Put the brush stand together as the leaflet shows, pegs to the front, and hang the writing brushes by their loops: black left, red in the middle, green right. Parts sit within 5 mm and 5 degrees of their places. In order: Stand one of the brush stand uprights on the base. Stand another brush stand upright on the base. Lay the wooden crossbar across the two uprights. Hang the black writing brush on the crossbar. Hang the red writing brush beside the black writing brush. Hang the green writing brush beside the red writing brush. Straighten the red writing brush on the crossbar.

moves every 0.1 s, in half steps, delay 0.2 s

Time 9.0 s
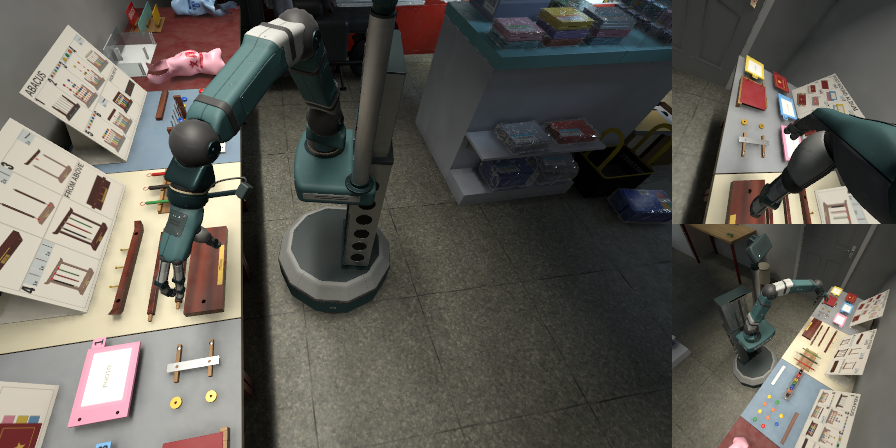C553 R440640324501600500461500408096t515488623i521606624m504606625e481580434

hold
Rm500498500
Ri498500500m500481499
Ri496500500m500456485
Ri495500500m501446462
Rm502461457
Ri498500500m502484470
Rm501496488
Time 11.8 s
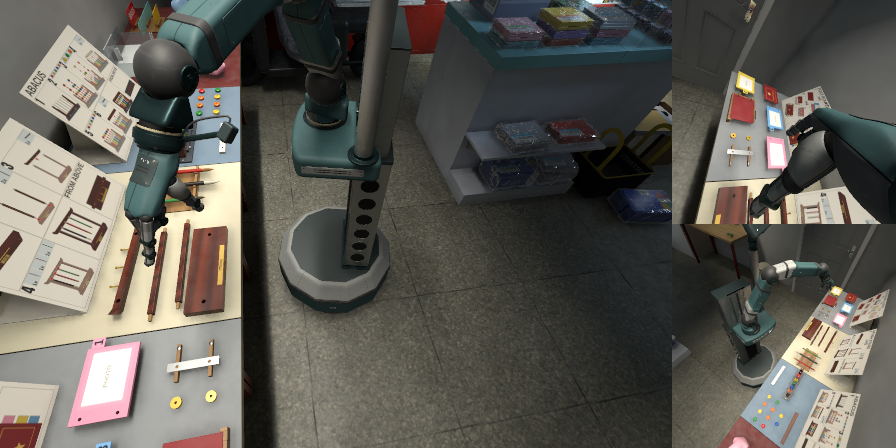C553 R440608324501600500461500408072t515488623i515606624m506544575e481550434

R500454500e500456500
R498456501e500456500
R498456501e500456500
R500458500e500456500
R500456500e500456500
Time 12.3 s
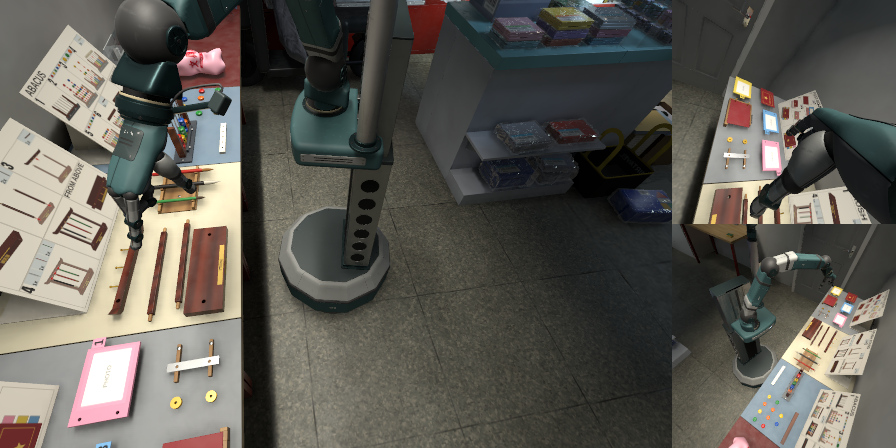C553 R440596324500600500461500408072t515488623i515606624m506544575e482539434

R500456500e500456500
R500456500e500456500
R501454502e500456500
R501458502e500456500
R500458500e500456500
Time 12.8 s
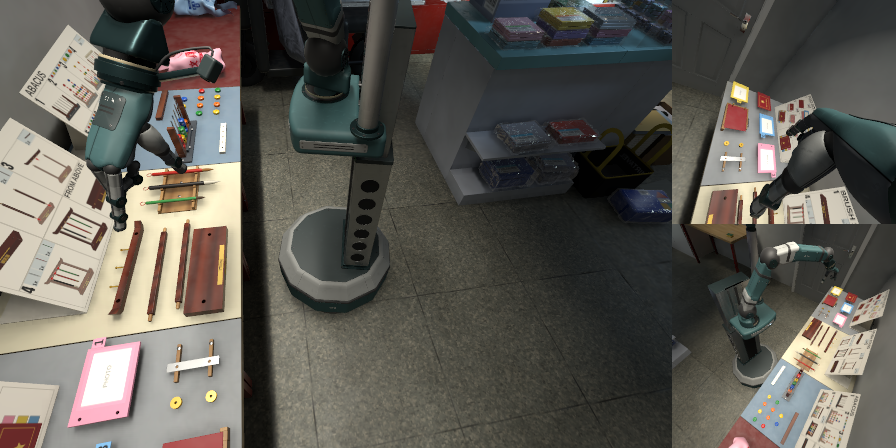C553 R440585324501600500461500408072t515488623i515606624m506544575e482527434

R500456500e500456500
R500456500e500456500
R498456501e500456500
R498462501e500456500
R500468500e500458500
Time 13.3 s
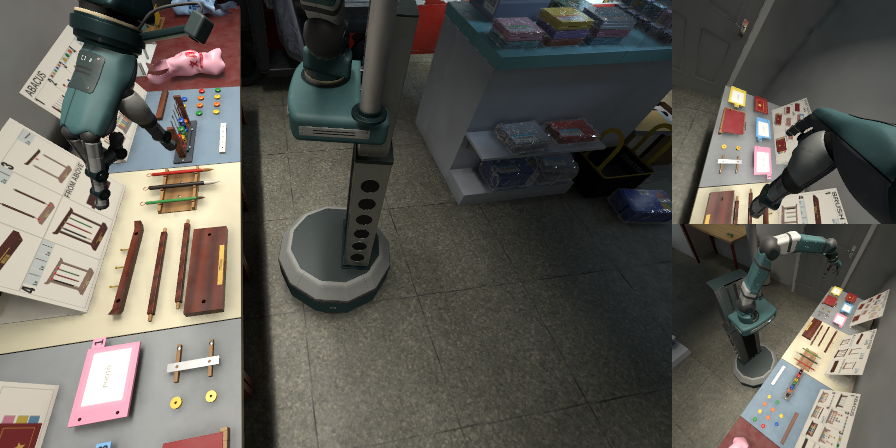C553 R440574324500600500461500408072t515488623i515606624m506544575e482516434

R500478500e500468500
R500488500
hold
hold
R491516510499506498500t500510502i500490502
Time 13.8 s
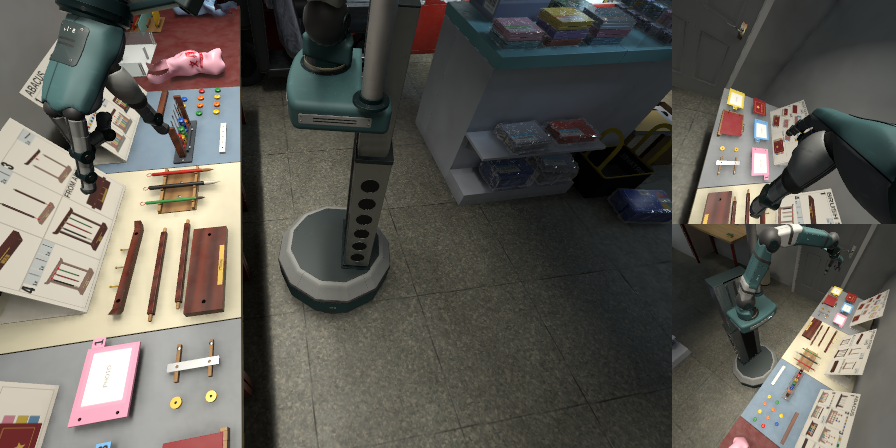C553 R440569324501600500461500408072t515488623i515606624m506544575e481510434

R478538521496512495500t500512501i500489501
R464562535495518494500t500514501i500486501
R455578543494522492500t500510500i500489500
R453586547494526492500t500511500i500488500
R453590550492526491500t500511500i500489500
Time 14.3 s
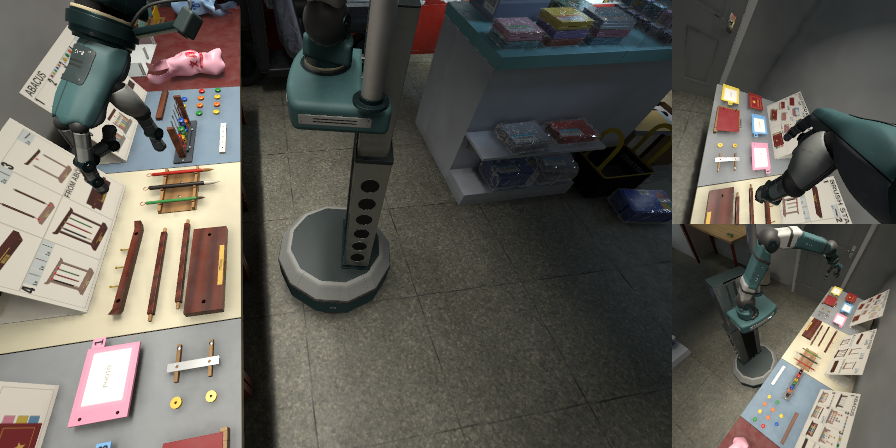C553 R434581330504600496450499413048t515503625i516589626m506544575e480509436

R453590552491528492500t500510500i500489500
R453592552491528492500t500510500i500488500
R455590553492526494500t500509500i500488500
R457592554492526494500t500509500i500494500
R458592556492526494500t500501499i500496499
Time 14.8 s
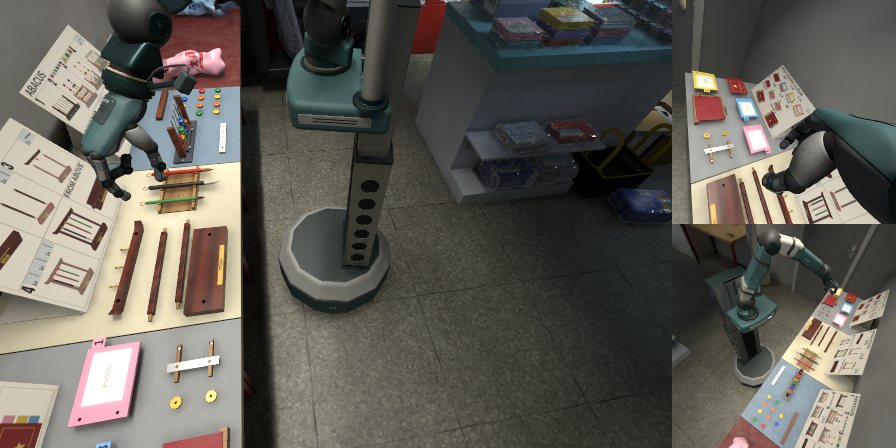C553 R423604342510599487431497428023t515519625i516570626m506544575e476510437

R458592556491526492500t501514497i502484496m500500498
R461592556491528492500t500503499i500496499m500500499
R462594558491528492500t501514497i501488497m500500498
R463594559491526492500t499498501i498508502m500500501
R466594559491526495500t500504500i500499500m500500499
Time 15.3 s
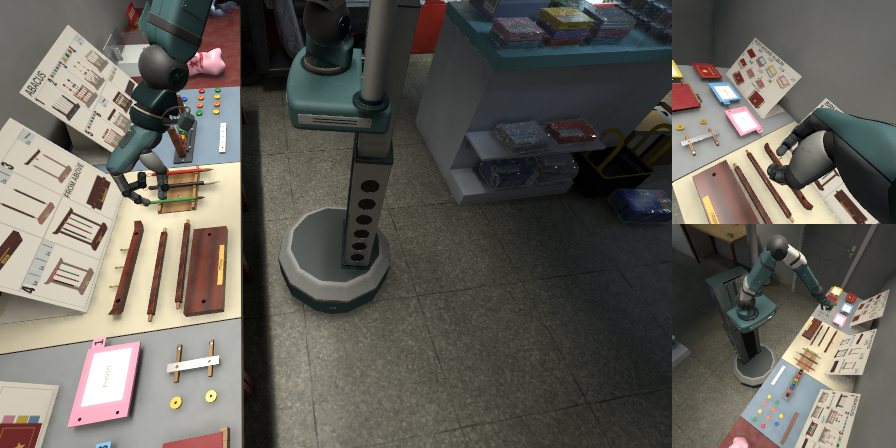C553 R413628355512596476415498447006t516530623i517559623m506544573e467515433

R467594561491526495500t499494502i499509502m500500501
R469594560489526493500m500500501
R469594560489526493500
R472594560489526493500
R475592560489526493500
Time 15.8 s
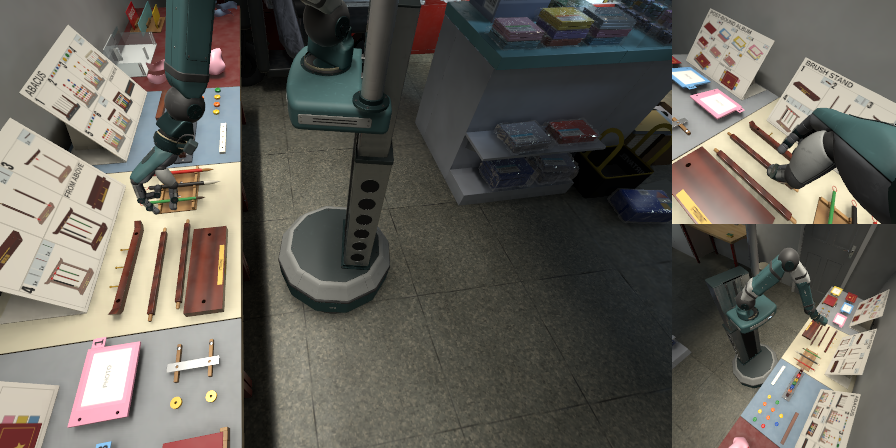C553 R406652369511593465405499468012t515527624i516566625m506544574e453526427

R478586558491524495500
R482570547492520496500
R487550534493514498500
R493526519
hold
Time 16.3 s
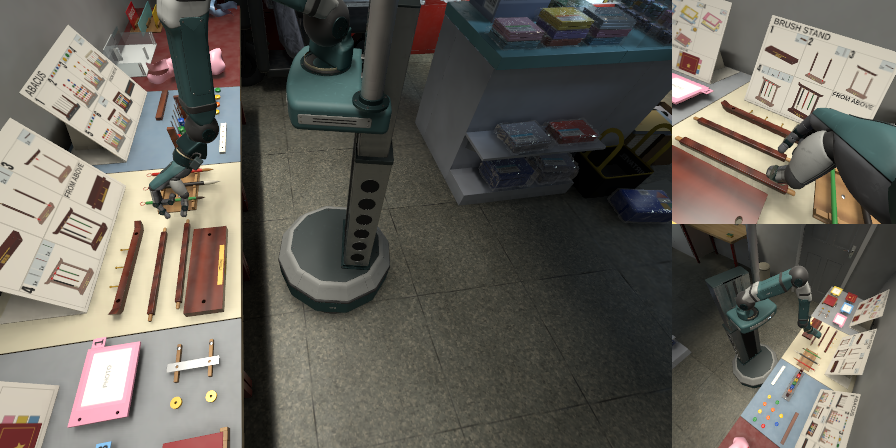C553 R401672381508589456401502486013t515527624i516566625m506544574e441540424

hold
R498498501500500500500
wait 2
R500518500
R500538500
R502554499
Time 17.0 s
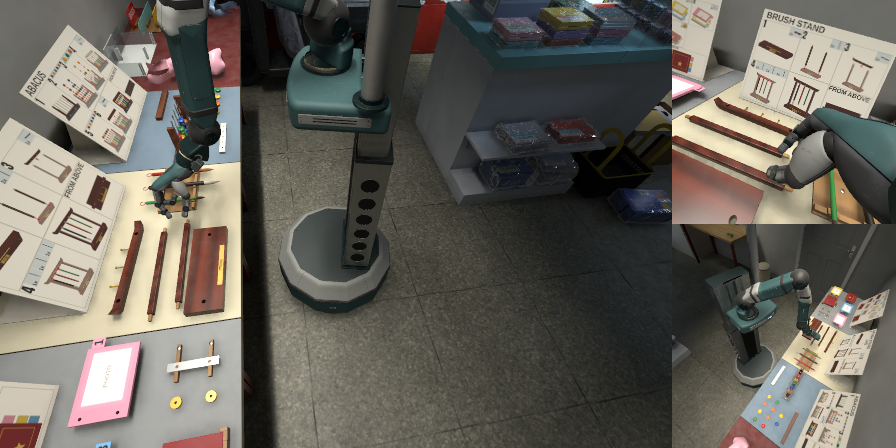C553 R400673382507589456401502487013t515527624i516566625m506544574e439542424

R500556497
R500552497
R500546497
R502540496500498500500
R502532496
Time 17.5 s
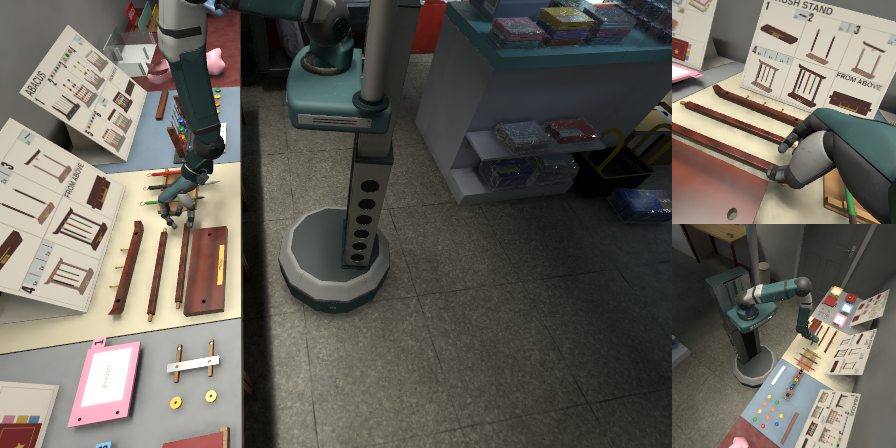C553 R401686381508589456401502487013t515527624i516566625m506544574e435554419

R503522497
Rt499494501
R503508503t498492501
Rt498490502
R501504504t498488502
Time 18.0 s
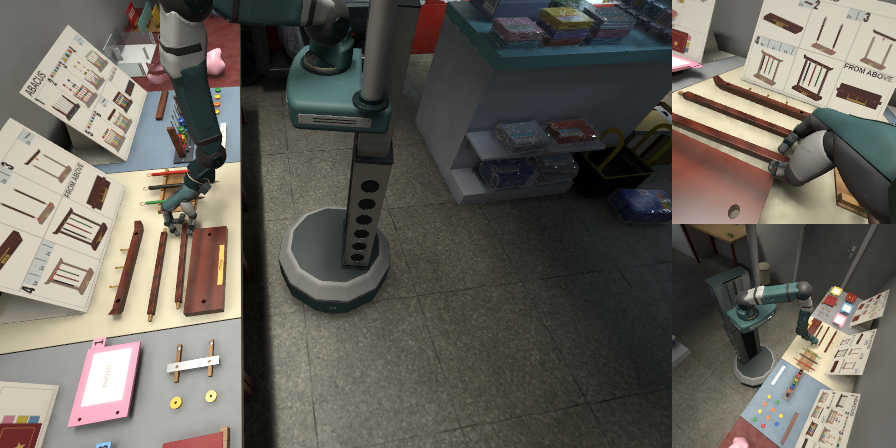C553 R400691380508589456401502486006t516534623i516566625m506544574e434558418

R501488507t498487502
R501464510t498488502
R499436511498502501500t499492501
R498422510t500497500
R499432506t501504499
R500448503t501507499
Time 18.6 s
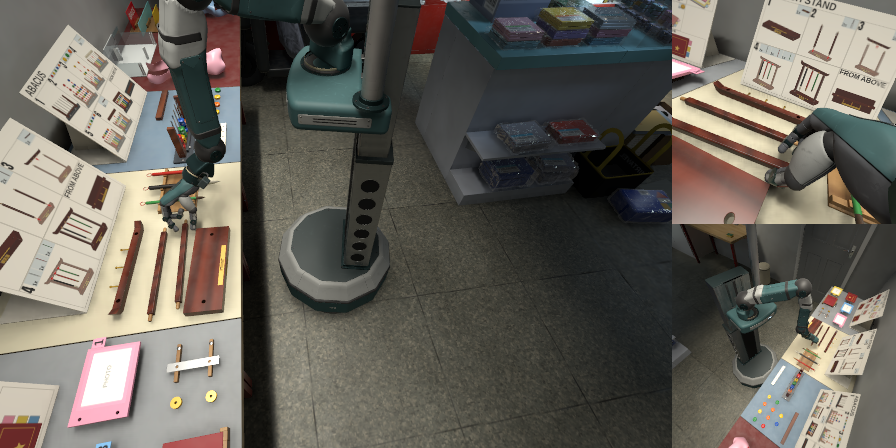C553 R401682381507589455401502487020t514520625i516566625m506544574e437547421

R500472500
hold
R499500498500500500500
R499500498
R500502500
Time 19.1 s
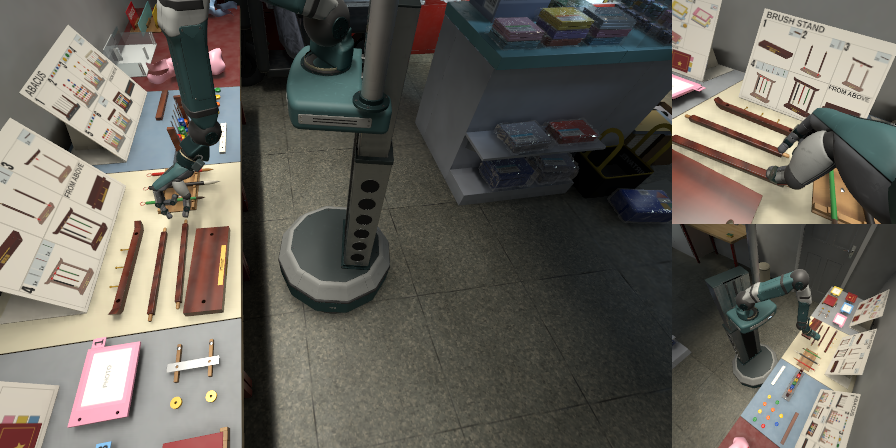C553 R401673382507589456401502487014t515526624i516566625m506544574e440541424

R500518497
R498536491500498500500
R498550488
R497554487501498502500
R498552488501498502500
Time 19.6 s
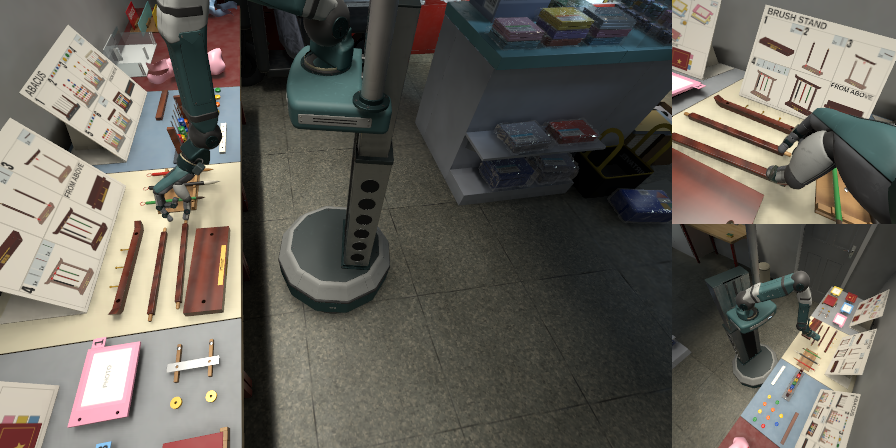C553 R400678381507589456401502487013t515527624i516566625m506544574e437547421

R498548491500498500500
R501540494500498500500
R502532496
R500518497
hold
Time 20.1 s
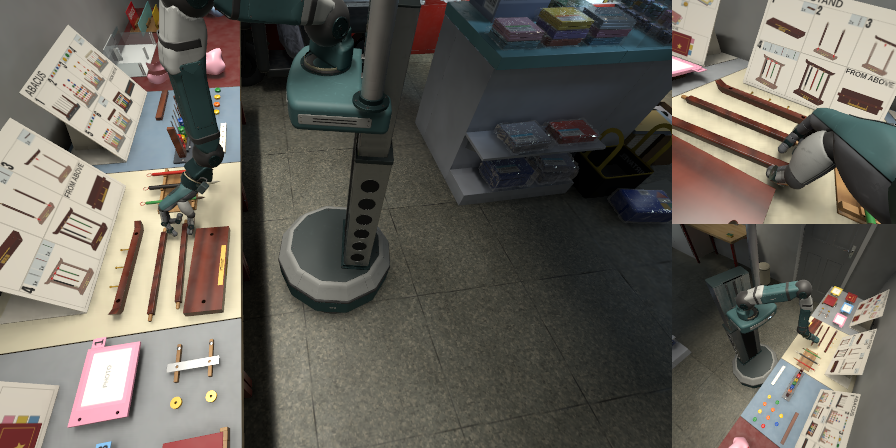C553 R400690378508590456401502485013t515527624i516566625m506544574e434558418

hold
Rt500504500i500496500
hold
Rt500504500i500495500
Rt500504500i500495500
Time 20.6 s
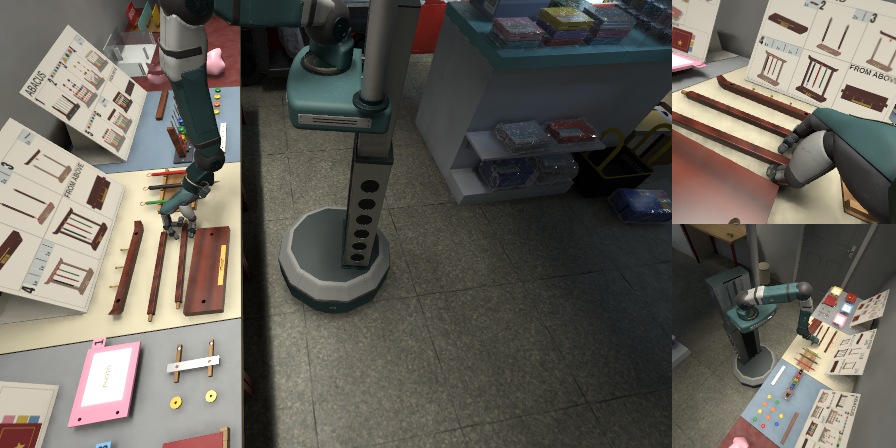C553 R400692378508589456401501485009t515530624i516564626m506544574e434559417

Rt500504500i500495500
Rt500504500i501494500
Rt500501500i500498500
Rt501514495i502485494m500500498
Rt503527489i505473487m500500497
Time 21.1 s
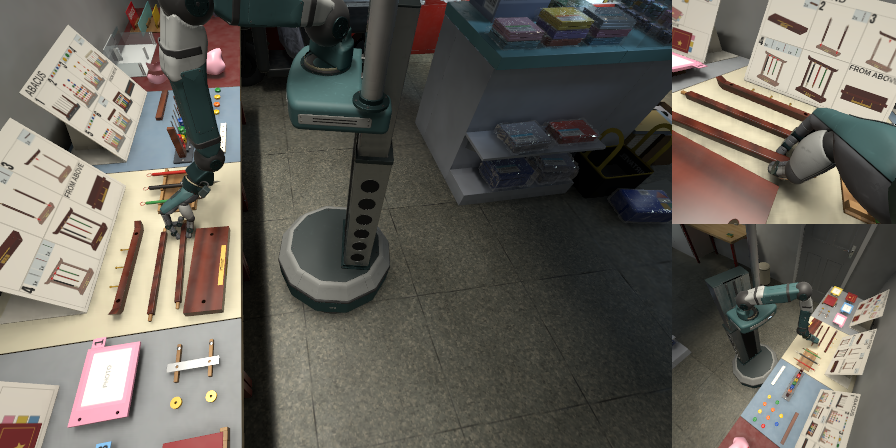C553 R400691378508589456401501485004t515533625i516560626m506544574e434559417

Rt504535482i507466480m500500497
Ri507467481m500500497
Rt504533484i507469483m500500497
Rt503525489i505475488m500500497
Rt501518494i503482493m500500497
Rt501516495i503484494m500500497
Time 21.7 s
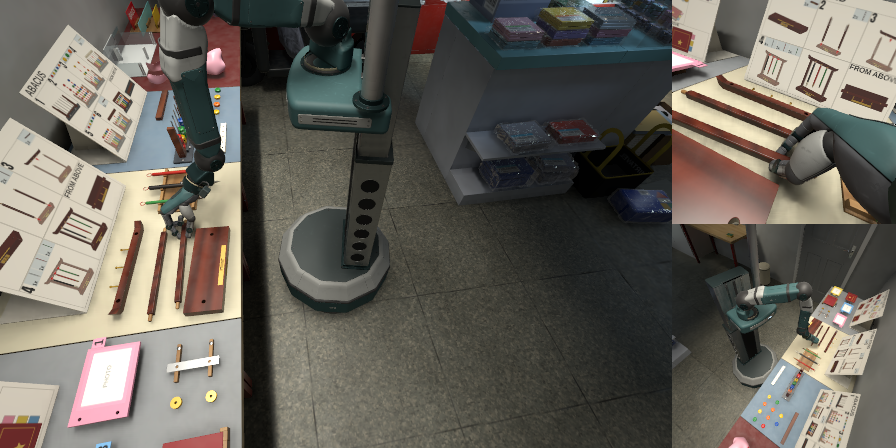C553 R400692378508590456401501485001t516535624i516558625m506544569e434559417

Rt501517494m500500497
Rm500500497
Rm500500497
hold
Rm500501498
